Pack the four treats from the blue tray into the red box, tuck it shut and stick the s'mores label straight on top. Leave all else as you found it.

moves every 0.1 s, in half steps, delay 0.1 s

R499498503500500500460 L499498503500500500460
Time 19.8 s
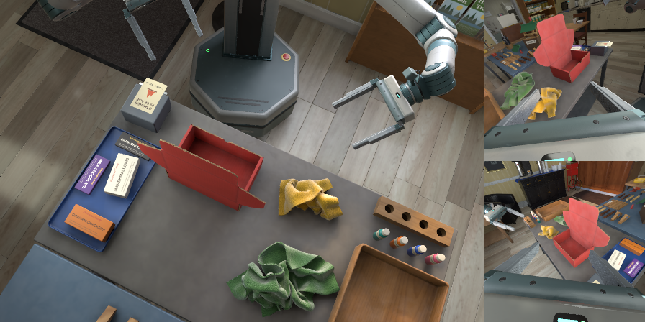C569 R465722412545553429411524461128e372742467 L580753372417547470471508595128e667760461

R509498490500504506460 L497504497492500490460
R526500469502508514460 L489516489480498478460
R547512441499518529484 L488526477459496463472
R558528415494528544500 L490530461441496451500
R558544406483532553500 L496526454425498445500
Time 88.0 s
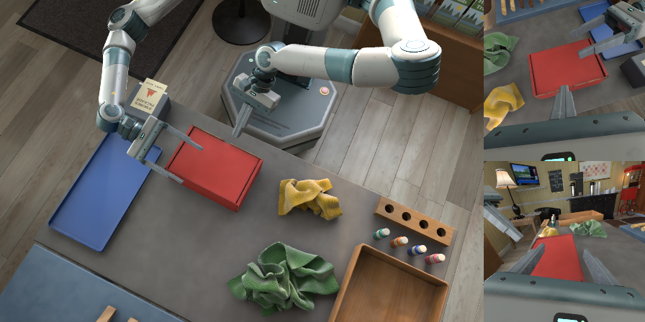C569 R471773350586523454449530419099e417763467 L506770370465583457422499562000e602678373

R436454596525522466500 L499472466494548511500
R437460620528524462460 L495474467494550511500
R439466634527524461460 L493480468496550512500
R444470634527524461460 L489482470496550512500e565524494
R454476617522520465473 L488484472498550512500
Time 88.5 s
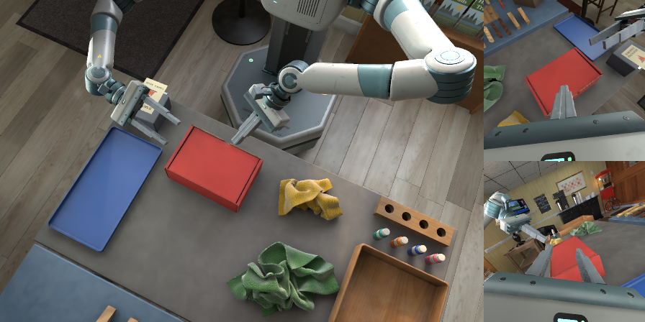C569 R457764376580510441448559439050e404763501 L504765363444578472451496587000e621683370

R464482595519514473500 L487482473496550512500
R473488576515510479500 L487484473496548512500
R477490568512510482500 L487486475496546512500e538572477
R470494584516514476500 L488486477498548512500e534608468
R459494608522520469500 L491486478498548512500e529630466
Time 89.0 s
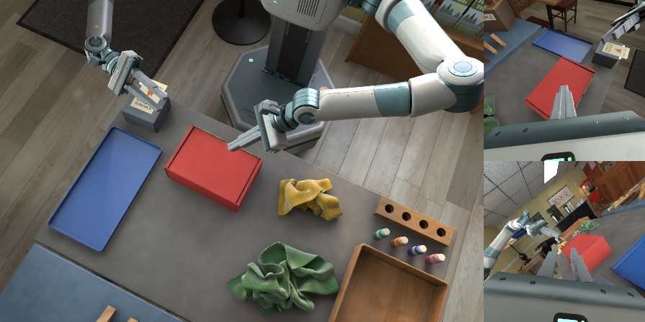C569 R450762393575504434454574451032e402760520 L501762357432573491482495598000e628689369

R452500629526522463500e502416649 L491486478498550512500e508618473
R451508636529524460500e506386645 L490486480496550512500
R453528630530526457500 L489486479497550514500
R455550625531528455500 L491488478499550513500
R462572611531528455500 L493488477498548512500
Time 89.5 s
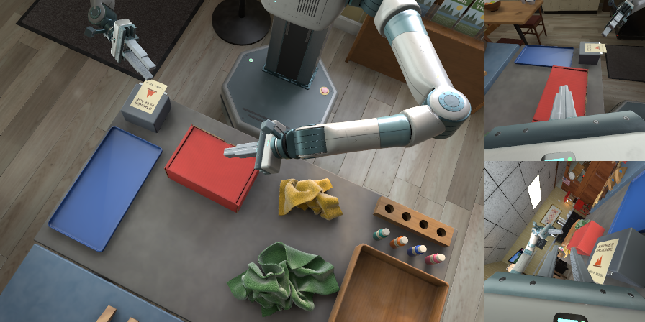C569 R439766424560498420475595479032e403733556 L498759352428566521524496597000e628716362

R467588596530526457500 L491488480498546512500
R479590569525522466500 L493488483498540512500
R490578543520516474500 L495490487498534510500
R506558508513510484500 L499492492499524507500
R518538482
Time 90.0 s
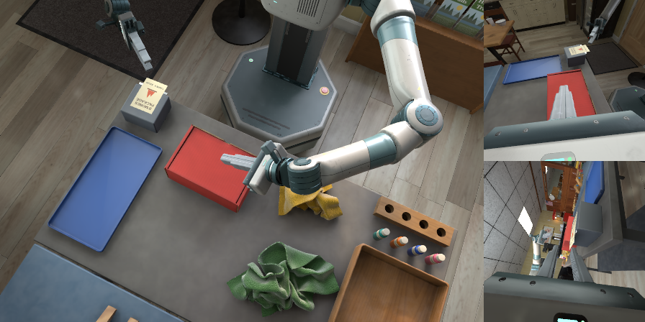C569 R434783438547500411497600498032e405724560 L497757348432562540550499586000e618724361

R520522474501502497500
R514508481
hold
hold
hold
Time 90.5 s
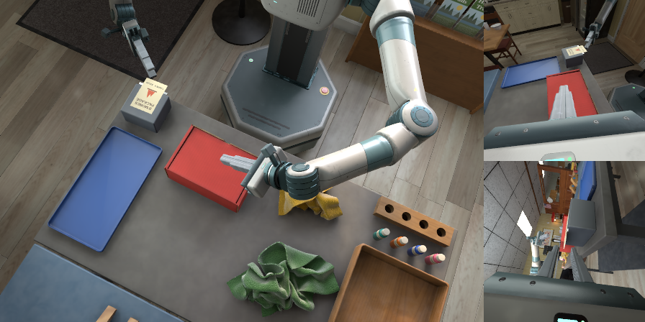C569 R436787434545500411500600500032e404731558 L496757347433561542553500585000e616725361

R508498488 L503498501497500499500
R513498475503500501500
R521498463
R524496459
R524496459
R523498462
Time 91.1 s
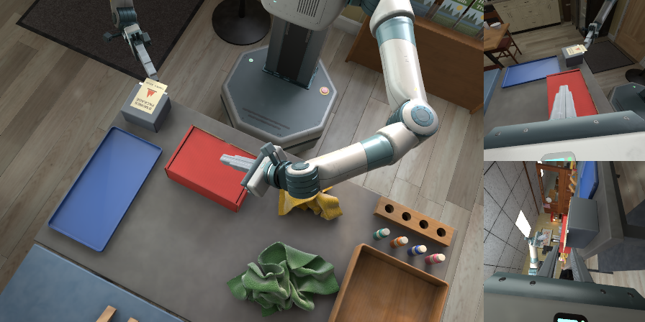C569 R440787427545501411500600501032e404738556 L496757347433562542553500585000e616724361

R516498476
R511498489500500500468
R504496498
hold
hold
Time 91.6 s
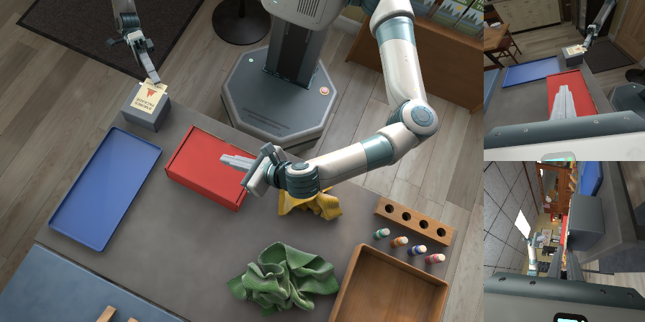C569 R442787423545501411500600501000e404741555 L496757347433562542553500585000e616724361

R503496501
R503478501
R504458498
R510440492
R519430483502500499500
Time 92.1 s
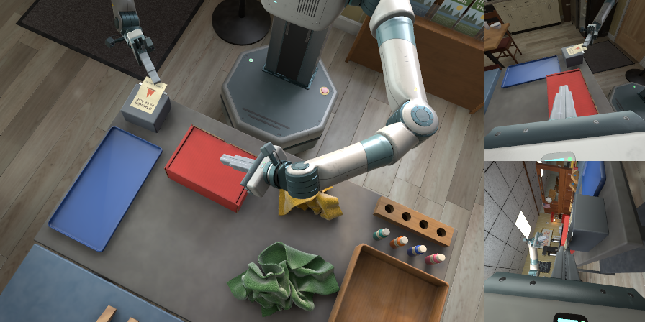C569 R442783422545501411500600501000e404738556 L496757347433562542553500585000e616724361

R531428470504502498500
R543428454504502498500
R564442434506502498500 L497500497498498496500
R577456416506502498500 L493502494495494493500
R587476403507504497500 L486502493494492490500
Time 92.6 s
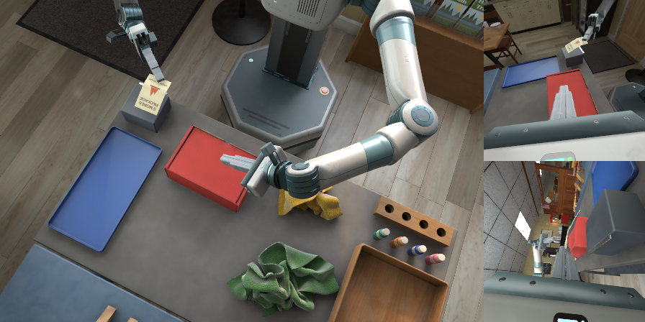C569 R449769414544503410501600503000e403739554 L496757347433562541553500585000e615724361

R592490399507504497500 L485504489493490488500
R597498396507504497500e518638371 L482504488492490486500
R599502395507504497500e533640361 L483506485489488485500
R599504394507504497500e546632351 L481506486489488485500
R597504394507504497500e557616346 L481504486489488485500
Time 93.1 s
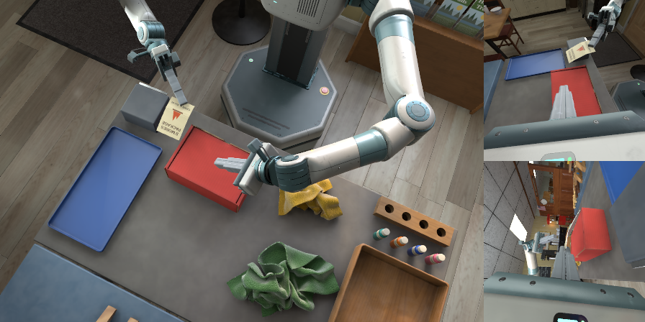C569 R471767389542507409504599509000e407773523 L492759344438572532546501589000e609717361

R597504394507504497500e566600347 L481504486489488485500
R596504397507504497500e572582351 L482504488490490487500
R587504407507502497500e572564366 L486502488493490488500
R575502421506502498500e564546389 L491502493494492490500
R548500449 L494498496
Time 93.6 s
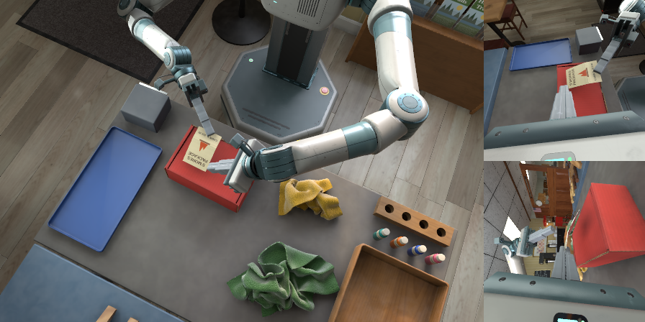C569 R489768368540510409507599514000e419789497 L488760341443579522539502592000e604712362

hold
hold
hold
hold
hold
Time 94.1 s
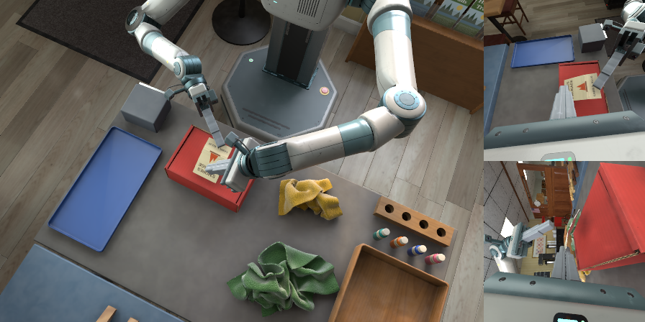C569 R495768361540511409508599515000e424792488 L487760341445581520537503593000e602710362

R501500502
R499500503
hold
hold
hold
R504516500 L492526506
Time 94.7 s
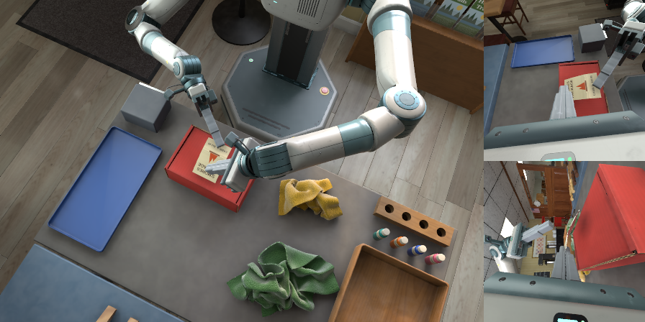C569 R494769361540511409508598516000e424792488 L487760341445581520537503593000e602710362

R507534501500502500500 L482554510
R509550505 L473578513
R508546508 L472580512501502502500
R506532508 L480568509e476540499
L489554505
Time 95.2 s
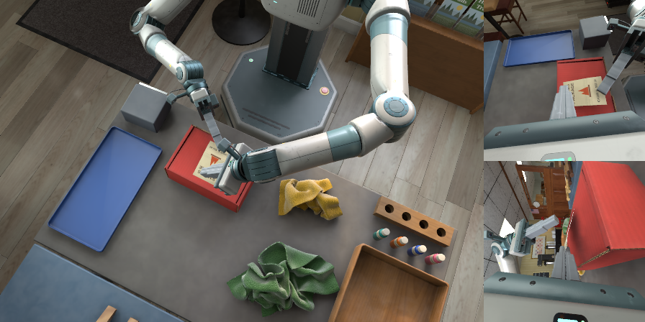C569 R496777362539511409508598516000e427797492 L482775343445581521538502592000e598718362

L497542503
L501536502
L501524502
hold
hold
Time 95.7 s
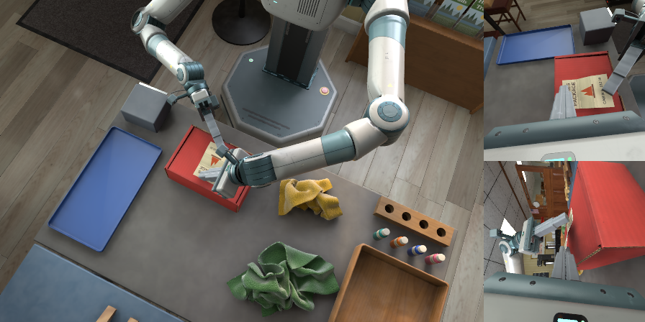C569 R496778362539511408508598516000e427798492 L481781343444580521538503592000e597722362

R503496503500500500512
hold
hold
hold
R502498504
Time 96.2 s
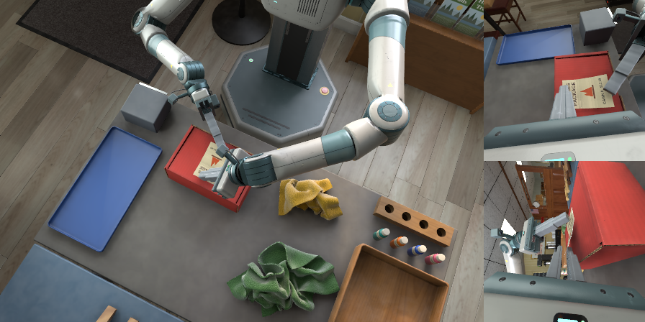C569 R496778362539511408508598516012e427798492 L481782343444580521538503592000e597722362

R507498523
R515496546
R520496563
R518496568
R506506556
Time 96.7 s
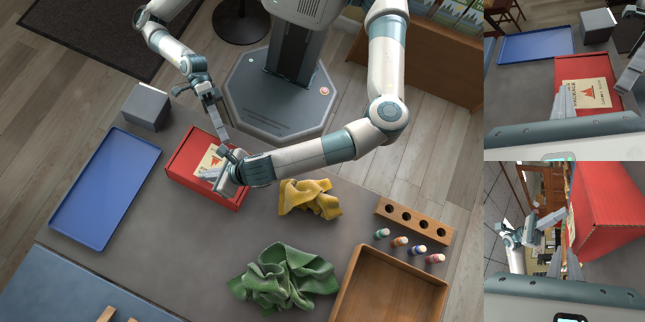C569 R499777372539511408508598516012e428800499 L481782343444580521538503592000e597722362

R492520538 L504506505
R476532521 L513508521
R468538511 L522508543
R476526506 L532510560501500497500
L535510568
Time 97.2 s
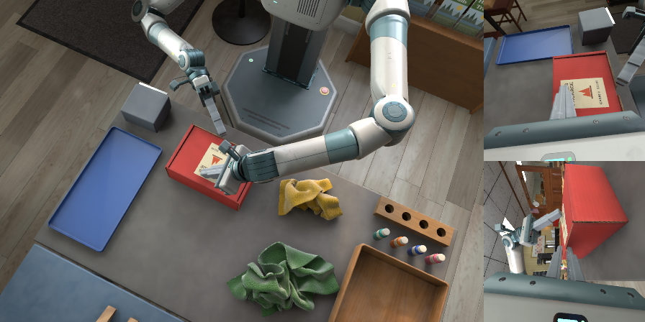C569 R494784378539511409508598516012e425799508 L483782347443580519537504593000e603721361

R497502497 L536510571
L536510570
L534510570e535486501
L534510570
L534510570
